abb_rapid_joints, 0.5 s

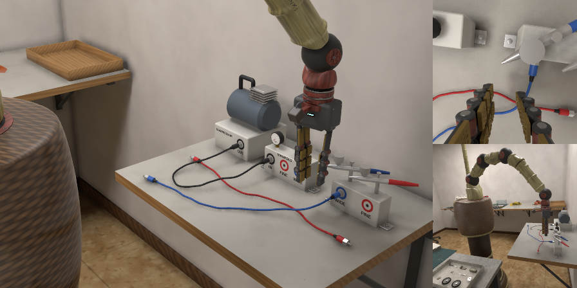R joints 41 51 28 61 0 39 -23, 560 -461 98, 0 0 -100, -30 -95 0, 30. Torso joints 404. Base. Camera -552 -686 686, 84 34 -42, 38 -92 0
MoveAbsJ [41.0,51.3,28.5,61.0,-0.2,38.7,-23.3], vmax, fine, tool0;
g_MoveTo 30.2;
Set_torso [403.7];
Set_base [0.0,0.0,0.0];

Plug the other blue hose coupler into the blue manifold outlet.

MoveAbsJ [31.9,41.9,35.7,73.1,0.2,29.5,-47.6], vmax, fine, tool0;
